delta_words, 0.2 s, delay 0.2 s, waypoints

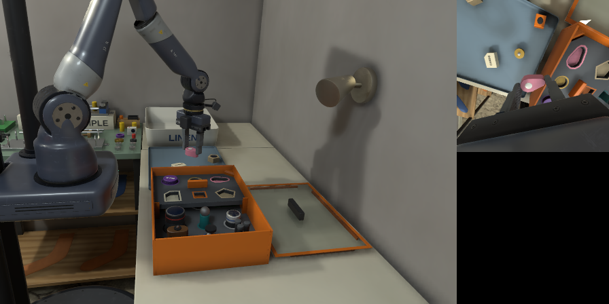R -94 389 1030, -1 100 0, 79 1 -62, 50. Base. Camera 533, 2 36 93, 100 -7 0

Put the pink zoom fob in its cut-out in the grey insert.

R right 35 up 7 near 23 ccw 17 close 11 B500501499
